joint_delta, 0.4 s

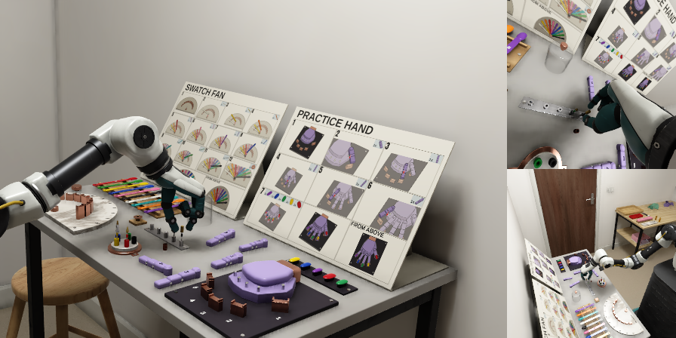R joints 20 20 100 10 -81 18, 532 -365 48, 0 0 -100, 96 -28 0, 6, tips 15 32 124, 16 62 125, 6 44 74, -10 40 66, -21 39 59. Torso joints 320. Base. Camera -200 -1371 509, 65 71 -26, 75 -66 5

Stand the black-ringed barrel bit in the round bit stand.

R499500498499504500495t500504500i500496500m500500500r500500500l500500499 B500500500
